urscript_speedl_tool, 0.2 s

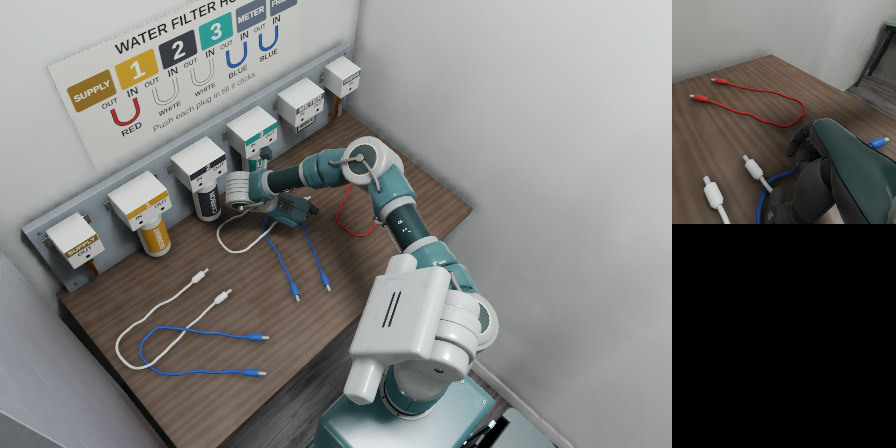R 0 1092 775, 10 86 50, 96 5 -27, 27, tips 16 16 108, 17 71 108, 6 43 74, -10 40 66, -22 39 60. Base. Camera 1916, 8 83 55, 100 -9 0

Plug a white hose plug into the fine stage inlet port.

speedl(in_tool([0.027, -0.013, 0.047, -0.14, -0.15, -0.12]), a=5)
rq_move(214)
set_thumb([0.001, 0.035, -0.001])
set_index([-0.003, -0.002, -0.002])
set_middle([0.000, 0.000, 0.000])
set_ring([0.000, 0.000, 0.000])
set_little([0.000, 0.000, 0.000])
set_base([0.000, 0.000, 0.00])
